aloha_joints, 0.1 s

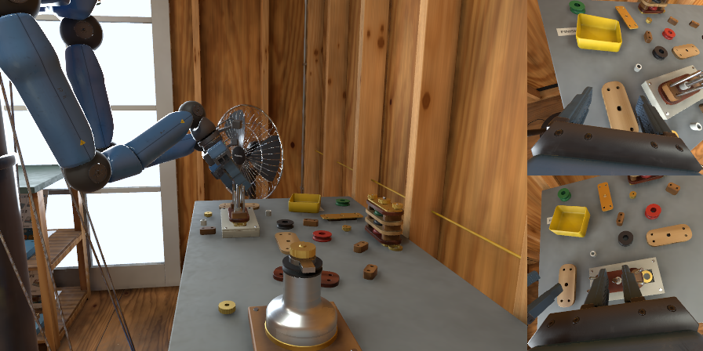R joints -42 14 104 -23 -90 -143, 522 65 998, 58 0 -82, -1 -100 0, 26. L joints 23 0 102 40 -76 127, 541 259 926, 60 -43 -68, -52 -85 8, 78. Torso joints 747. Base. Camera 444 -1023 1227, 13 97 -20, 99 -13 0
[0.402, 0.003, 1.775, 0.705, -1.335, 2.219, 0.83, -0.731, 0.238, 1.812, -0.395, -1.565, -2.500, 0.28, 0.747, 0.000, 0.000, 0.000]

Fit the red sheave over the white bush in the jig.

[0.401, 0.004, 1.773, 0.703, -1.334, 2.220, 0.83, -0.644, 0.295, 1.779, -0.372, -1.580, -2.552, 0.70, 0.747, 0.000, 0.000, 0.000]
